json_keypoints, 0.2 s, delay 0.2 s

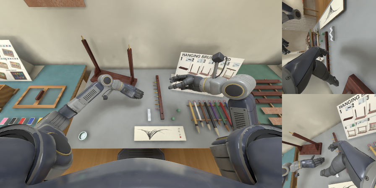R 405 -157 300, 10 88 -46, 83 -32 -45, 82, tips 15 -2 125, 24 95 126, 7 95 125, -10 40 66, -21 39 60. L 481 49 98, 56 -32 -77, 61 79 11, 96, tips 15 13 123, 21 -104 125, 4 -106 125, -13 -107 122, -28 -104 102. Base. Head 0 57. Camera 102 0 674, 54 0 -84, 0 -100 0
{"right": {"points": [393.5, -263.5, 354.9, 362.4, -140.9, 323.0, 447.6, -174.1, 276.8], "thumb": [15.2, -2.0, 124.6], "index": [23.7, 95.4, 125.6], "middle": [6.5, 95.5, 125.3], "ring": [-9.8, 40.2, 66.1], "little": [-20.9, 38.6, 59.9]}, "left": {"points": [413.8, 87.1, 190.2, 515.8, 94.7, 104.7, 445.5, 3.4, 91.5], "thumb": [14.8, 12.6, 122.9], "index": [21.3, -104.4, 124.7], "middle": [3.7, -106.2, 125.1], "ring": [-12.7, -106.9, 121.9], "little": [-27.9, -104.3, 102.2]}, "base": [0.0, 0.0, 0.000], "head": [-0.001, 1.001]}

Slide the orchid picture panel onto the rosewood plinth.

{"right": {"points": [393.7, -323.0, 406.4, 362.2, -200.4, 374.8, 447.7, -233.3, 328.5], "thumb": [15.4, -2.2, 124.6], "index": [23.6, 95.5, 125.6], "middle": [6.5, 95.7, 125.3], "ring": [-9.9, 40.4, 65.8], "little": [-20.8, 39.1, 59.7]}, "left": {"points": [364.3, 46.0, 195.1, 456.8, 45.8, 99.1, 366.9, -25.6, 82.7], "thumb": [15.5, 12.7, 122.5], "index": [21.3, -105.4, 124.0], "middle": [3.7, -106.4, 125.0], "ring": [-12.7, -107.1, 121.8], "little": [-27.8, -104.7, 102.5]}, "head": [0.000, 0.998]}
